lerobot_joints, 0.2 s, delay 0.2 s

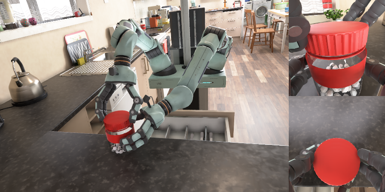R joints -7 59 16 42 -66 64 100, 921 -144 280, 57 -3 -82, -4 -100 0, 86, tips 0 -55 176, 15 52 178, -15 54 178. L joints -13 72 -1 57 99 32 -56, 925 -143 203, 67 -71 -23, -73 -69 -1, 89, tips 0 56 177, 15 -54 178, -15 -55 178. Torso joints 457. Camera 1467 161 622, -86 -31 -41, -28 95 -14
{"right_j1.pos": -6.6, "right_j2.pos": 58.8, "right_j3.pos": 15.8, "right_j4.pos": 42.3, "right_j5.pos": -65.6, "right_j6.pos": 63.9, "right_j7.pos": 99.9, "right_grip.pos": 56, "right_thumb_x.pos": 0.0, "right_thumb_y.pos": -55.3, "right_thumb_z.pos": 176.4, "right_index_x.pos": 15.2, "right_index_y.pos": 52.1, "right_index_z.pos": 178.0, "right_middle_x.pos": -15.2, "right_middle_y.pos": 53.6, "right_middle_z.pos": 177.9, "left_j1.pos": -12.6, "left_j2.pos": 71.8, "left_j3.pos": -1.1, "left_j4.pos": 56.9, "left_j5.pos": 99.4, "left_j6.pos": 31.7, "left_j7.pos": -56.4, "left_grip.pos": 58, "left_thumb_x.pos": 0.0, "left_thumb_y.pos": 56.4, "left_thumb_z.pos": 176.5, "left_index_x.pos": 15.2, "left_index_y.pos": -54.3, "left_index_z.pos": 178.0, "left_middle_x.pos": -15.2, "left_middle_y.pos": -55.0, "left_middle_z.pos": 177.9, "t1.pos": 457.5}

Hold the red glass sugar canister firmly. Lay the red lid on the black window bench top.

{"right_j1.pos": -6.7, "right_j2.pos": 58.5, "right_j3.pos": 16.0, "right_j4.pos": 41.8, "right_j5.pos": -65.4, "right_j6.pos": 64.5, "right_j7.pos": 99.2, "right_grip.pos": 47, "right_thumb_x.pos": 0.0, "right_thumb_y.pos": -17.8, "right_thumb_z.pos": 168.6, "right_index_x.pos": 15.2, "right_index_y.pos": 21.2, "right_index_z.pos": 172.1, "right_middle_x.pos": -15.2, "right_middle_y.pos": 21.7, "right_middle_z.pos": 172.9, "left_j1.pos": -12.5, "left_j2.pos": 71.8, "left_j3.pos": -1.0, "left_j4.pos": 57.1, "left_j5.pos": 99.5, "left_j6.pos": 32.0, "left_j7.pos": -56.6, "left_grip.pos": 48, "left_thumb_x.pos": 0.0, "left_thumb_y.pos": 18.9, "left_thumb_z.pos": 169.7, "left_index_x.pos": 15.2, "left_index_y.pos": -24.5, "left_index_z.pos": 174.1, "left_middle_x.pos": -15.2, "left_middle_y.pos": -24.1, "left_middle_z.pos": 174.0, "t1.pos": 457.7}
